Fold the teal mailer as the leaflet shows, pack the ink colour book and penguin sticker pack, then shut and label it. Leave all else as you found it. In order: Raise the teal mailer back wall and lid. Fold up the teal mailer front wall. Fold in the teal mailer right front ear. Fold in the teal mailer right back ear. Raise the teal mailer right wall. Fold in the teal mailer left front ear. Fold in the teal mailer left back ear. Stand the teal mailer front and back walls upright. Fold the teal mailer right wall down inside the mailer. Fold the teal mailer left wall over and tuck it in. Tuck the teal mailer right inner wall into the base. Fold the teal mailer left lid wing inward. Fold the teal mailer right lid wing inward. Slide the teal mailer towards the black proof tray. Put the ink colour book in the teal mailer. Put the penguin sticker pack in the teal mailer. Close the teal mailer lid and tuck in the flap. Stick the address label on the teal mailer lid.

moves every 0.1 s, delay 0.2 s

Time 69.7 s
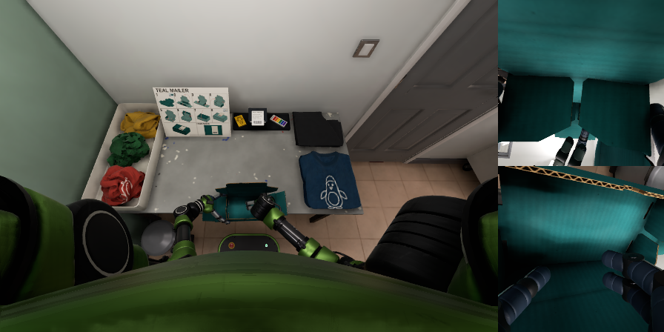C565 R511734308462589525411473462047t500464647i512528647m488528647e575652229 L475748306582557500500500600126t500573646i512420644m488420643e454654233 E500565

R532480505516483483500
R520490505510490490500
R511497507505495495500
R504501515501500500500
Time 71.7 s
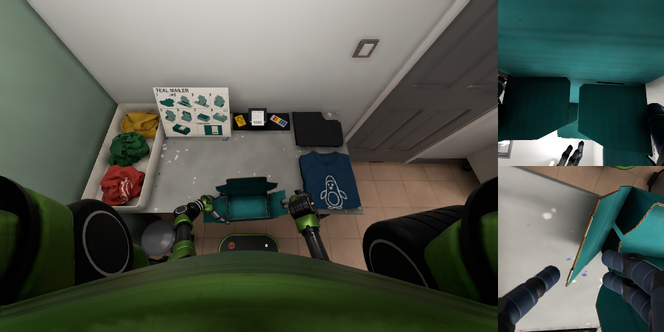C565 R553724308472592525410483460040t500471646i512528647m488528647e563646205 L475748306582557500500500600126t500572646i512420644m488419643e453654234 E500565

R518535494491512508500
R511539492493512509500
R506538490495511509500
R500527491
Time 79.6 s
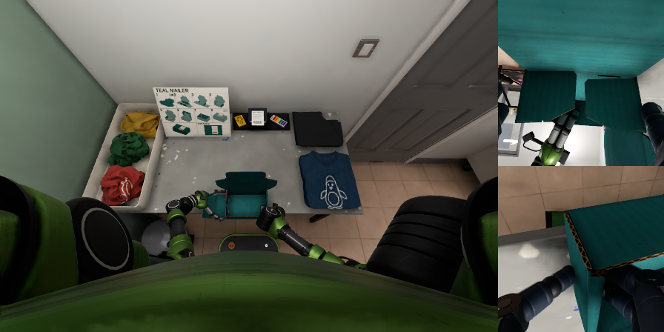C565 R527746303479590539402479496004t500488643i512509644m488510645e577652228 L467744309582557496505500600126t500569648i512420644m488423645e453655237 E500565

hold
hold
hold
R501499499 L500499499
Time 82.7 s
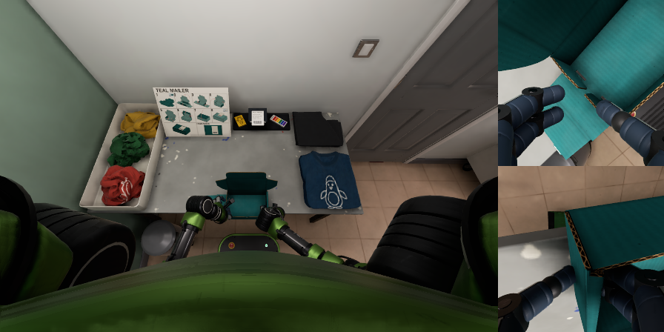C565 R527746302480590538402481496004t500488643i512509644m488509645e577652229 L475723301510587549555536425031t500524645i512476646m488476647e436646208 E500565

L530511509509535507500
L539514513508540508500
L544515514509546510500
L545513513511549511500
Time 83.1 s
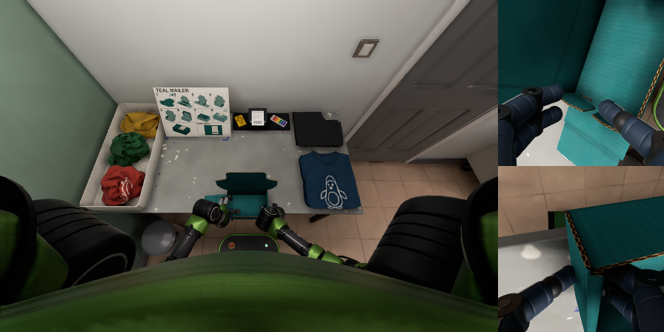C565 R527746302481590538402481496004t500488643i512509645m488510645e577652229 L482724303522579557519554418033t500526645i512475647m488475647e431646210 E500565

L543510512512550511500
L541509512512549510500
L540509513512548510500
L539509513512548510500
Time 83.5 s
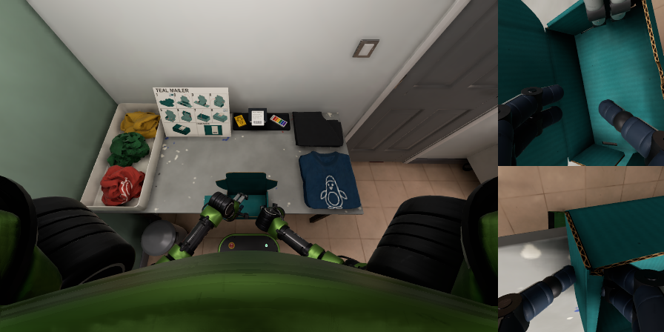C565 R527746302481590538402481496004t500488643i512509645m488510645e577652229 L497728307543576549468563430033t500526645i512475647m488475647e432651223 E500565

L540508514513548510500
L539507513512547510500
L537507513512543509500
L532506511510537508500
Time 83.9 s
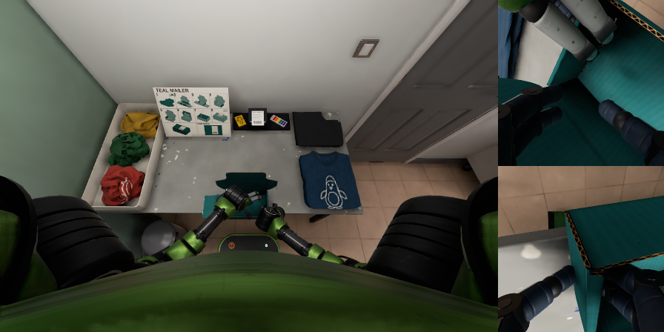C565 R527746302481590538402481496004t500488643i512509645m488510645e577652229 L511732311557576530430565469033t500526645i512475647m488475647e439654236 E500565

L524508508507526505500
L515510504504514503500
L507518501501502500500
L503524499499495498500
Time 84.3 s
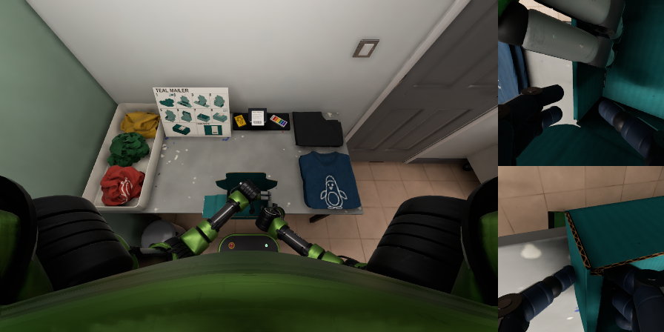C565 R527746302480590538402481496004t500488643i512509645m488510645e576652228 L523734315560579513420559512033t500526645i512475647m488475647e447655245 E500565

L500522499498493498500
L500513500
L500505500
hold
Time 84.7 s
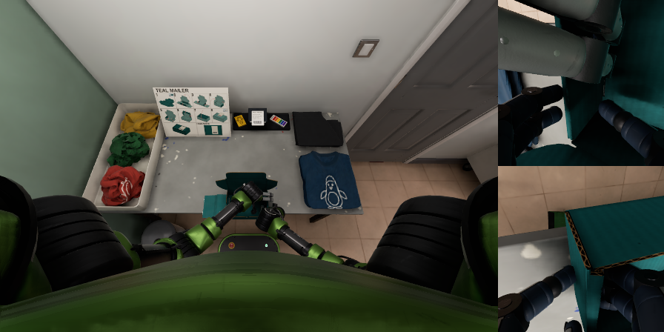C565 R527746302480590538402481496004t500488643i512509645m488510645e576652229 L525741315560579513420559512033t500526645i512475647m488475647e450655248 E500565

L500500499
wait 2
L500503499t500495500i500505500m500505500
L501506499
L502507500i500505500m500505500
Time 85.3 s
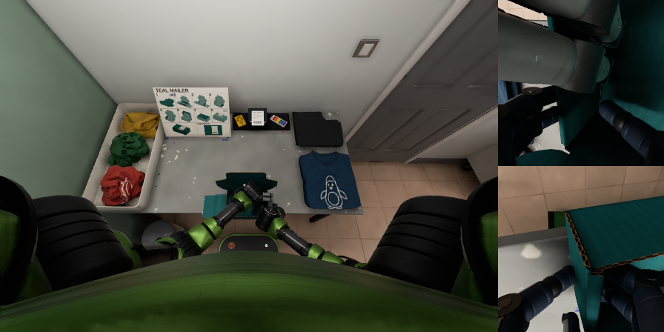C565 R527746302480590538402481496004t500488643i512509645m488510645e576652229 L525743315560579514420559510033t500526645i512475647m488475647e450655249 E500565

Lt500495500i500505500m500505500
L501502500t500496500i500505500m500505500
L500501499t500496500i500505500m500505500
L500501499t500495500i500505500m500505500
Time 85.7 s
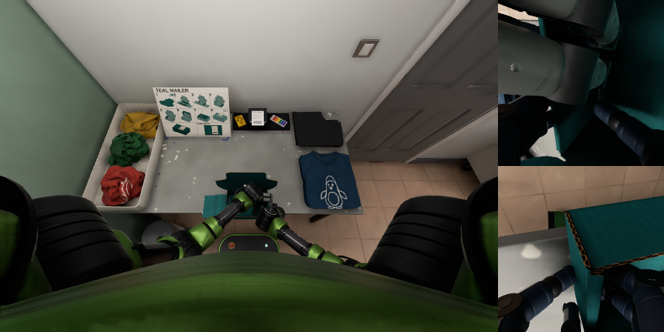C565 R527746302480590538402481496004t500488643i512509645m488510645e576652228 L526745316560579514420559510023t500521645i512481647m488480647e451655250 E500565

Li500505500m500505500
Lt500495500i500505500m500505500
Lt500495500i500500499m500501500
Lt500498499i500503499m500502499
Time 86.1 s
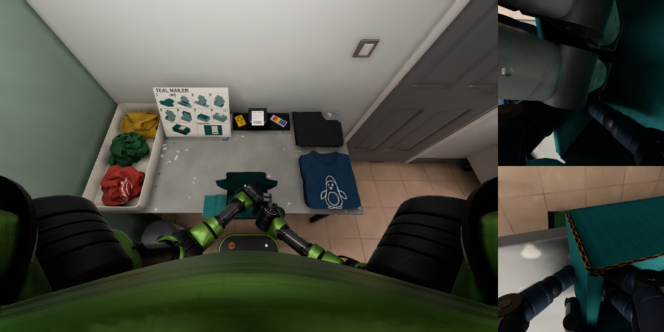C565 R527746302480590538402481496004t500488643i512509645m488510645e576652229 L526745316560579514420559510012t500515645i512485647m488485647e451655250 E500565

Lt500495498i500506498m500505498
L500500499t500492496i500510497m500509496
Rt500514493i500491496m500486493
R500498499t500505498i500497499m500495498 Lt500492497m500509497
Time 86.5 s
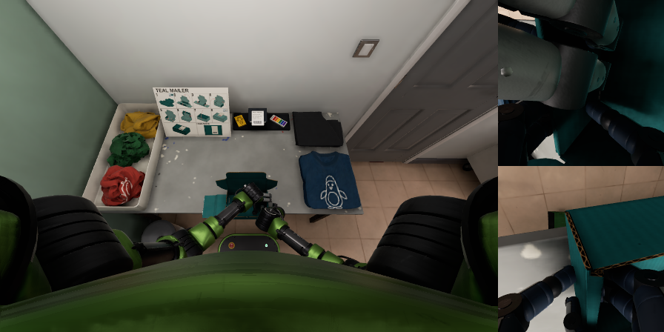C565 R527746302480590538402481496004t500488643i512509645m488510645e576652228 L526745316560579514420559510010t500513645i512486647m488486647e451655250 E500565

R500497499t500499500i500501500m500501500 Lt500492497
R500493499t500498500i500502500m500502500
R499489499t500497500i500503500m500503500
R499481500498499501500t500496500i500504500m500504500
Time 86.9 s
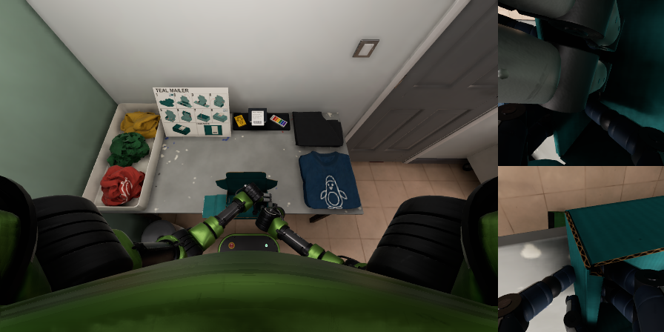C565 R527746302480590538402481496006t500487644i512510645m488511645e577652228 L526745316560579514420559510008t500512645i512487647m488487647e451655250 E500565

R501476500494498502500t500493501i500508501m500508501
R506476502488496505500
R511480504482494509500t500496501i500506501
R515484505480493512500t500498501
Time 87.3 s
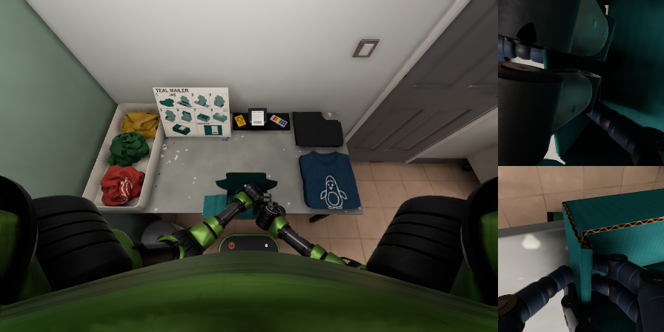C565 R527741302479591536402480495015t500483644i512514645m488515646e578651226 L526745315560579514420559510008t500512645i512487647m488487647e451655250 E500565

R515486505481494512500
R511494502488497507500i500501500m500501500
R505501499495500501500t500499500m500501500
Rm500501500
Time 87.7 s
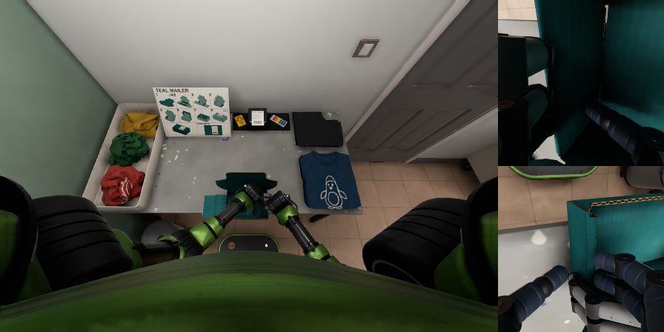C565 R531735303466593514406467494025t500479645i512520646m488520646e570651221 L526745316560579514420559510008t500512645i512487647m488487647e451655250 E500565

R500503498
hold
Rm500499500
hold
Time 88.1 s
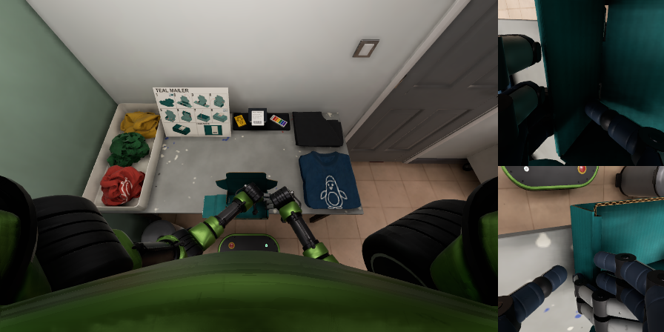C565 R532735303465593510406466496027t500478645i512521646m488522647e569651221 L526745315560579513420559510008t500512645i512487647m488487647e451655250 E500565

hold
hold
R499500499
Rm500499500
hold
R499500499
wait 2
R499509499500502500500i500501501
R498517499500503500500
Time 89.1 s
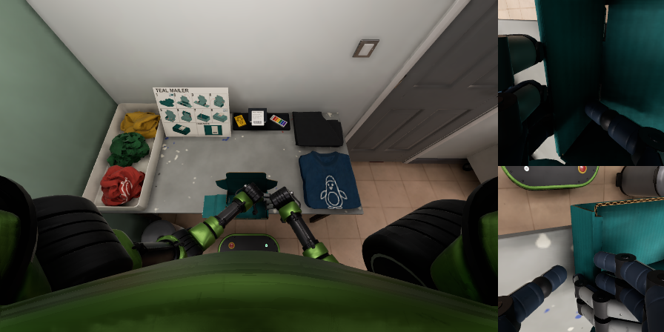C565 R532735303466593510406466496026t500478645i512521646m488521647e569651222 L526745315560579514420559510008t500512645i512487647m488487647e451655250 E500565

R498519499
R499518499500501499500
R499517499i500502504
Ri500502505
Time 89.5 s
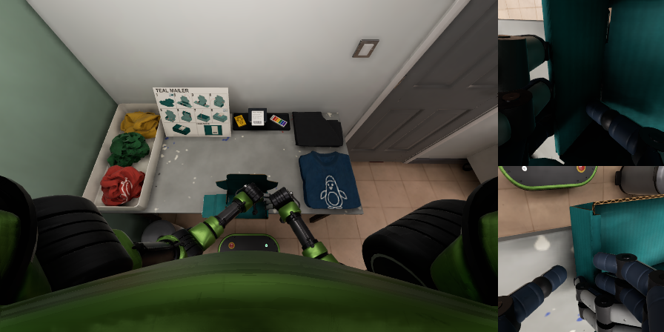C565 R532737303465593510406465497026t500478645i512520644m488521647e568652223 L526746316560579514420559510008t500513645i512488647m488487647e452655250 E500565

Ri500502506
hold
Ri500502507
Ri500502508m500499501
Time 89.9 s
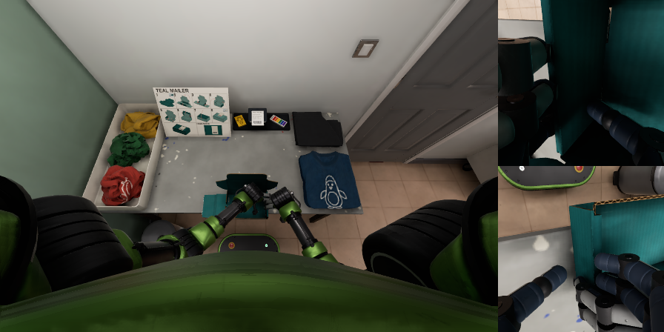C565 R532738304463592510407463497027t500478645i512521643m488521646e568652223 L526746316560579514420559510009t500514645i512488647m488488647e452655251 E500565

hold
R499516498i500503508
R499518498i500503508
R499520498i500504508
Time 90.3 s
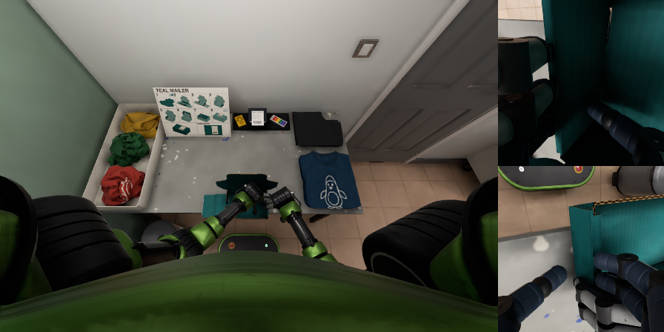C565 R532738304463592510407463497026t500478645i512521644m488521647e568652223 L526746316560579514420559510009t500514645i512488647m488488647e452655251 E500565

hold
hold
hold
R499507498i500503507m500499499 L499498500t500495498i500503499m500503499
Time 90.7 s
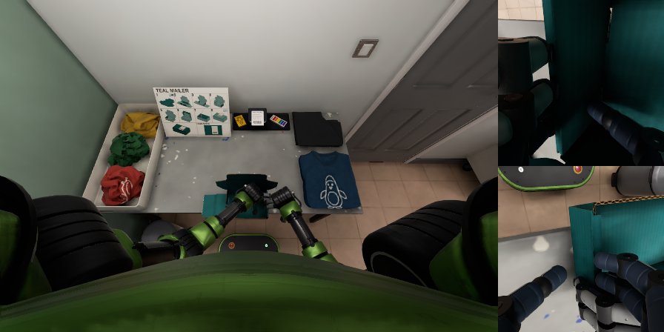C565 R532738304462592510407462497026t500478645i512521645m488521647e567652223 L526746316560579514420559510009t500515645i512489647m488488647e452655251 E500565

R499496498 L499496500t500499500i500499500m500501500
R500490498i500503507m500499499 L498493500t500502500i500498500m500498500
R501488499i500504504 L497488499t500503500i500497500m500497500
R502488499501500498500 L494478498501501499500t500504500i500496500m500496500
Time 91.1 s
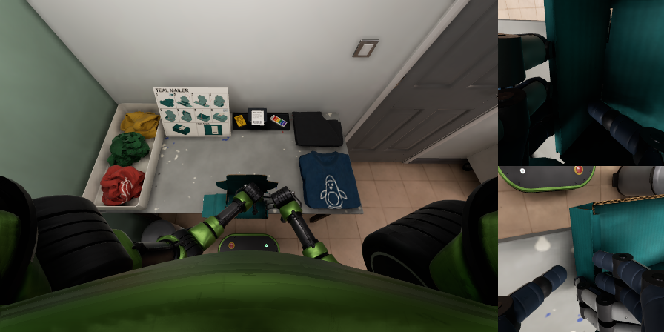C565 R532736303464593509407464498025t500478645i512519649m488520647e568652222 L526745316560579514420559510011t500515646i512487647m488487647e451655251 E500565

R501490499i500504500m500501500 L491470496501502500500t500507500i500491500m500492500
R497494499501500500500i500499496 L489468496t500512500i500486500m500487500
R491498501i500497495 L489472499500500501500t500509500
R485500501501500501500 L487483503500498502500
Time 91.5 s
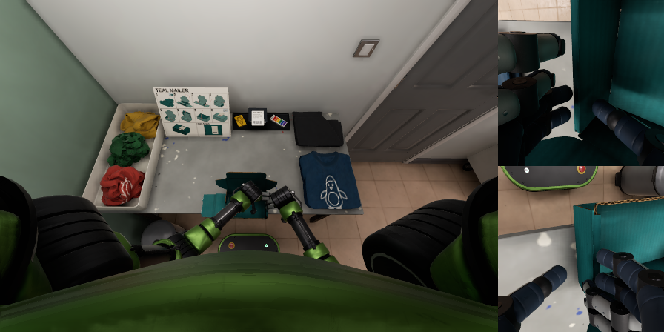C565 R533733303466593510406466498028t500478645i512524652m488520646e569651221 L524739315560579513420559511019t500520646i512483647m488483647e448655247 E500565

R479500502501500502500 L484492507500497504500i500495499
R474499503502500502500 L476497509499496506500i500499500
R470500503502500503500 L468495509499496507500
R466503503502500503500 L459491504498498507500i500501500
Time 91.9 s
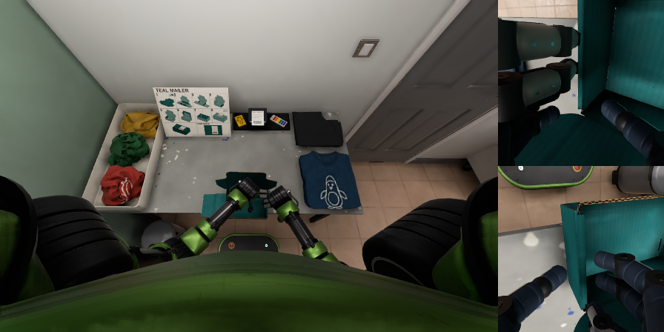C565 R527732304464593511407465497026t500478645i512521647m488521646e570652223 L519732316557581514418557510039t500529646i512471647m488472647e446655244 E500565

R464507502502500504500 L454488499498501507500
R465510502503500504500 L450487493499503507500
R467513503503500505500 L448489489501506509500
R472515503503500505500 L446495485505508512500
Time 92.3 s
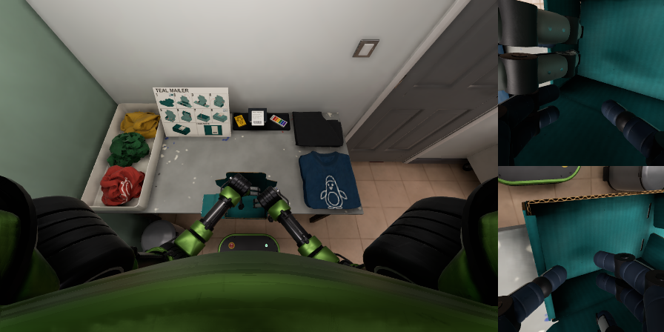C565 R516734305461591514408461496026t500478645i512521647m488521646e570653228 L505729318551585513414550507039t500529646i512472647m488472647e444655241 E500565

R476517502502500505500 L445500483508511515500
R485518501502500505500 L441507478512514519500
R492518502502501505500 L435510473515517523500
R498520501502501505500 L431515467517520526500
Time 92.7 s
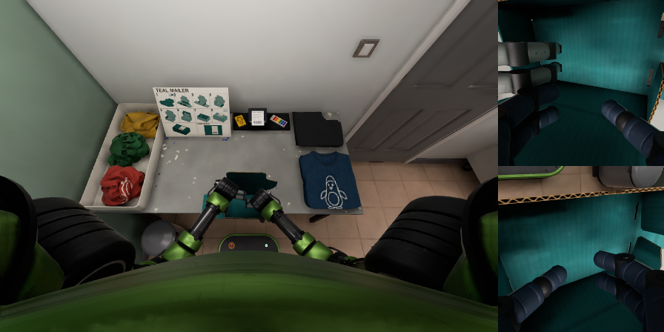C565 R507739306456588517410457495026t500478645i512521647m488521646e568654233 L487727313540591514409537519039t500529646i512472647m488472647e439654231 E500565

R500521500502500504500 L430518462518523527500
R501522500501500503500 L434523460518524526500
R502521500 L439526460517524524500
R502518500 L446528463515521521500
